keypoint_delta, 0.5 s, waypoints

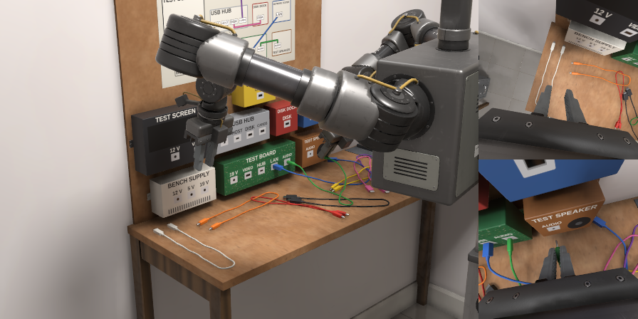R 240 705 1949, -38 82 44, 76 0 66, 9. L -98 564 1515, -19 97 18, 69 0 72, 26. Base. Camera 780, -1 35 94, 100 2 0

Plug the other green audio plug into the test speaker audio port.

R494504506505499504498499498 L499500499 B500500500
